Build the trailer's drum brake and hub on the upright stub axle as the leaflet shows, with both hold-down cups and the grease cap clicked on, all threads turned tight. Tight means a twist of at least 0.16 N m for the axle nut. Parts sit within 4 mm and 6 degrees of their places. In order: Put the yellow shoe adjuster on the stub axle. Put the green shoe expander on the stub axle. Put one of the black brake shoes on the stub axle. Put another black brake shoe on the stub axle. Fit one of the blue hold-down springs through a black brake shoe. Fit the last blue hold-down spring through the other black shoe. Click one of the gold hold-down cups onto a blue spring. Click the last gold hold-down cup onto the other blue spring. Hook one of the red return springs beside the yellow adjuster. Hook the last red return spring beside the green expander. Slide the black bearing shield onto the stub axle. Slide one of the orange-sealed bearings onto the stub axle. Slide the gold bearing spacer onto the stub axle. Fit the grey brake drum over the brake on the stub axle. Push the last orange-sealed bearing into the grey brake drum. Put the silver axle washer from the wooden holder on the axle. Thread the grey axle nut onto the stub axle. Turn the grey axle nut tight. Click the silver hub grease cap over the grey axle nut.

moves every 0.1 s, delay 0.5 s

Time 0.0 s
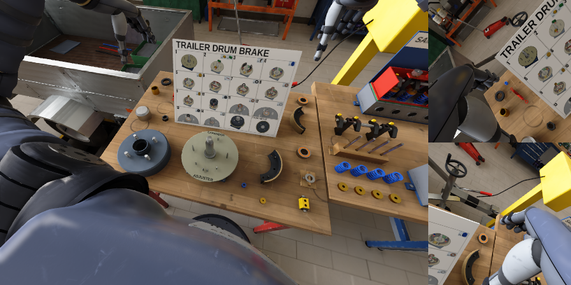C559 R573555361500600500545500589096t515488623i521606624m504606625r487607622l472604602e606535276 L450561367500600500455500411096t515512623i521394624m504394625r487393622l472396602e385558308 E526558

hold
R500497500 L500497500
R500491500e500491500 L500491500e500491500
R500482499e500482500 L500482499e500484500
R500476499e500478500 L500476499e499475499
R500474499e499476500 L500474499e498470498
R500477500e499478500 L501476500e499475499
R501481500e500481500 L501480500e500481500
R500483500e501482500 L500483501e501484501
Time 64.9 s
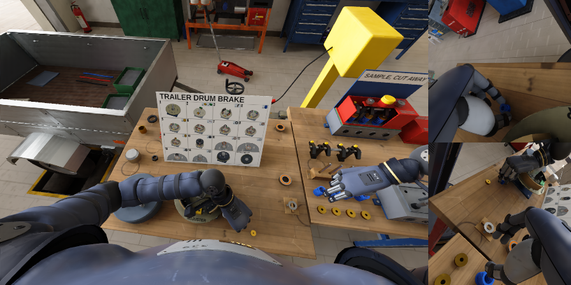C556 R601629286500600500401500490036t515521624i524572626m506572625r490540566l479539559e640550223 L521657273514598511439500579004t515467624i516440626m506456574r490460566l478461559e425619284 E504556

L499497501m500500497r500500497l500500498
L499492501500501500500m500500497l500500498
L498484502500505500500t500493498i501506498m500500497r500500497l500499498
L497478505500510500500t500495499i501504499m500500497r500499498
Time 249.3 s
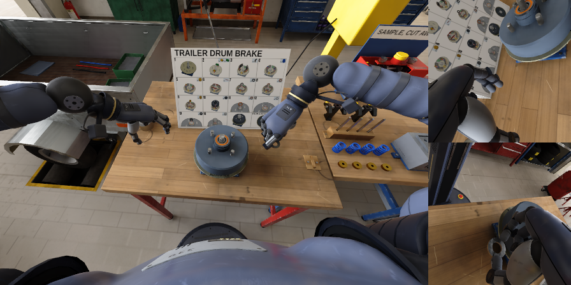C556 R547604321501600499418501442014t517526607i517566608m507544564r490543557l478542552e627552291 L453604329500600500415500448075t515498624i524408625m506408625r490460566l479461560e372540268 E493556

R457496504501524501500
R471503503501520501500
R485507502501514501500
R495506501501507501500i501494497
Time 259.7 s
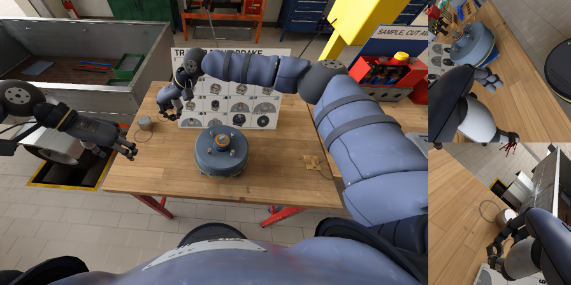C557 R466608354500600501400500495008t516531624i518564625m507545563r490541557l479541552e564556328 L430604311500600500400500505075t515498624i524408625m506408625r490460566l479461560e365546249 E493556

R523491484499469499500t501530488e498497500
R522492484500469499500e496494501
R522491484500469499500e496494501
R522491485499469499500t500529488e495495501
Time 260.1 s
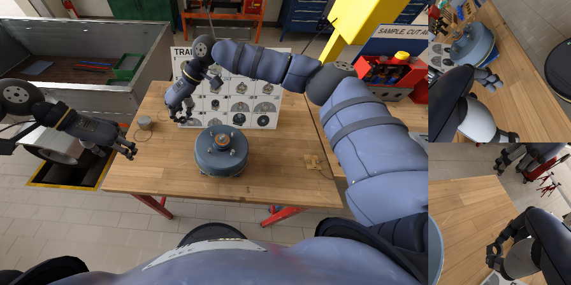C557 R477602345500600501413500450008t519531624i515564625m507545563r490543556l478542551e568556327 L430603311500600500400500505075t515498624i524408625m506408625r490460566l479461560e365546249 E493556

R522491486499469499500e495494501
R522491485500469499500
R522492486500469499500e500489500
R522492487500470499500e500476500 Le500499500
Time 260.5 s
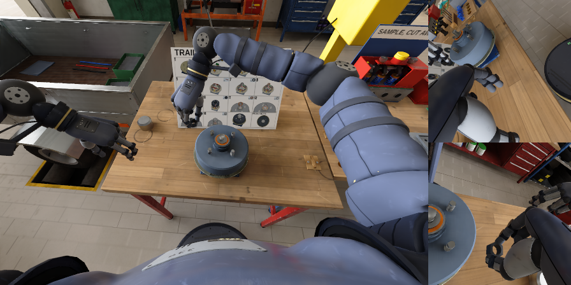C557 R487598338499600501445500416008t519531624i515564625m507545563r490543556l478542551e568556327 L430604311500600500400500505075t515498624i524408625m506408625r490460566l479461560e365546249 E493556

R521494487500470499500e500467499
R518496488500470499500t500529488e497467498
R515499491500471499500e493467497
R512502493500473500500e492469496
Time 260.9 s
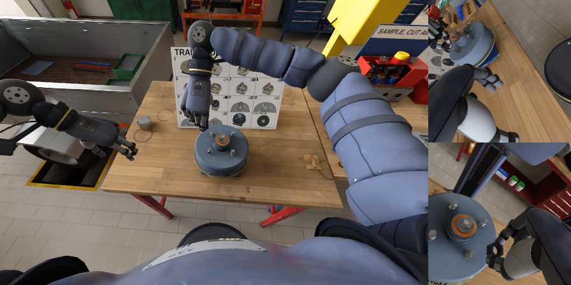C557 R496594331499600500489500401008t518531624i515564625m507545563r490543556l478542551e567553328 L430603311500600500400500505075t515498624i524408625m506408625r490460566l479461560e365546249 E493556

R507503496499479500500e492476496
R503504498499486499500e492488498
R501503499500493500500
R500501500500498500500
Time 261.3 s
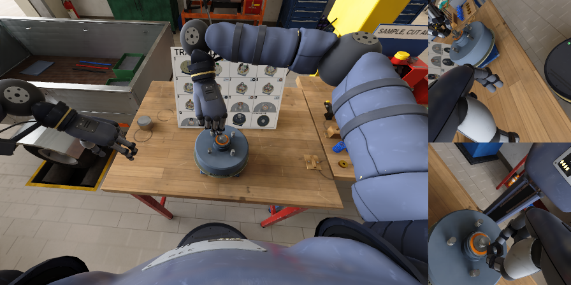C557 R505591325500600500535500406008t518531624i515564625m507545563r490543556l478542551e567541327 L430603311500600500400500505075t515498624i524408625m506408625r490460566l479461560e365546249 E493556

hold
hold
R501500500t500529488i506470487
R502501501499500501500
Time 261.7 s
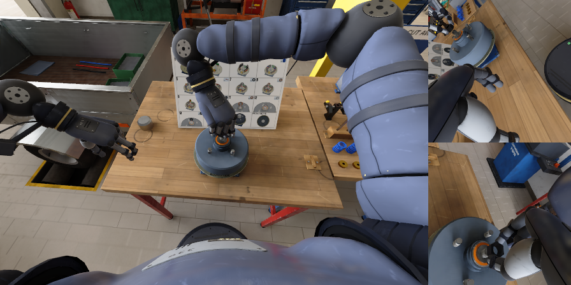C556 R509593323500600500563500422008t516531624i515564625m507545563r490543556l478542551e564531326 L430604311500600500400500505075t515498624i524408625m506408625r490460566l479461560e365546249 E493556

R502504501
R501506501
R500506500
R500506500
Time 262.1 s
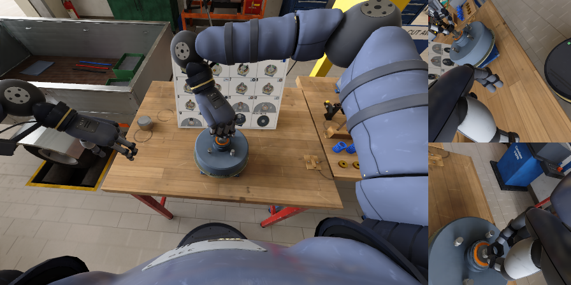C557 R509593323500600500564500424008t516531624i515564625m507545563r490543556l478542551e564531326 L430604311500600500400500505075t515498624i524408625m506408625r490460566l479461560e365546249 E493556

R500508499
R500508499
R500505499
hold
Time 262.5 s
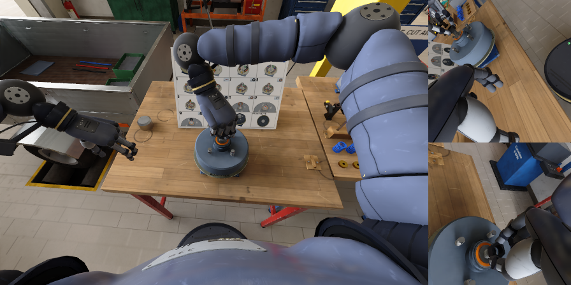C557 R509594324499600499565499424008t513532624i515564625m507545563r490543556l478542551e565533326 L430604311500600500400500505075t515498624i524408625m506408625r490460566l479461560e365546249 E493556

Rt505529488
hold
hold
Re501511502
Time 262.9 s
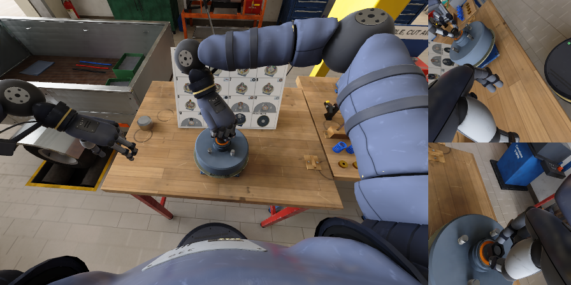C557 R509597324499600499564499424008t513531624i515564625m507545563r490543556l478542551e565534326 L430604311500600500400500505075t515498624i524408625m506408625r490460566l479461560e365546249 E493556

Re503526504
Re505531503
Re503528502
Re501520501
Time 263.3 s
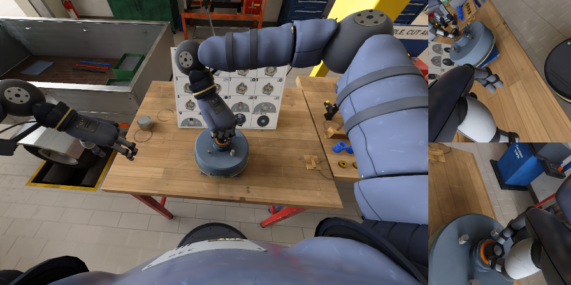C557 R509598324499600499564499424008t514531624i515563625m507545563r490543556l478542551e565535326 L430604311500600500400500505075t515498624i524408625m506408625r490460566l479461560e365546249 E493556

Le500497500
Re500503500
hold
hold
